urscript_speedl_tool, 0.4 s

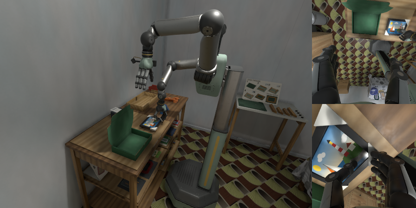R 80 732 1226, 0 100 1, 93 0 37, 33, tips 0 -26 145, 23 24 147, 0 24 147, -23 25 147. L -39 276 861, 0 100 0, 40 0 92, 126, tips 0 76 145, 23 -74 147, 0 -74 147, -23 -74 147. Base. Camera 798, 3 43 90, 100 -6 0

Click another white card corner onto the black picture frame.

speedl(in_tool([0.000, 0.002, 0.031, 0.00, 0.00, 0.00]), a=5) # right
rq_move(189) # right
set_thumb([0.000, 0.000, 0.000]) # right
set_index([0.000, 0.000, 0.000]) # right
set_middle([0.000, 0.000, 0.000]) # right
set_ring([0.000, 0.000, 0.000]) # right
speedl(in_tool([-0.001, 0.001, -0.001, 0.00, 0.00, 0.00]), a=5) # left
rq_move(0) # left
set_thumb([0.000, 0.000, 0.000]) # left
set_index([0.000, 0.000, 0.000]) # left
set_middle([0.000, 0.000, 0.000]) # left
set_ring([0.000, 0.000, 0.000]) # left
set_base([0.000, 0.000, 0.000])
